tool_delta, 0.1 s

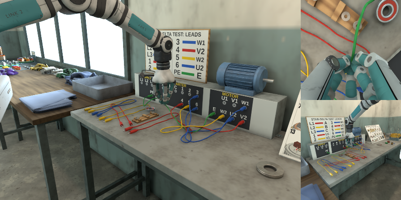R 60 315 970, 4 100 4, 91 -5 40, 2, tips 0 -10 149, 12 -4 147, 5 4 150, -5 8 151, -7 -3 150. Camera 403, 0 31 95, 100 1 0

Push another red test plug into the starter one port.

R497513479488508538499t500513493i487505492m488486490r511483489l517506490
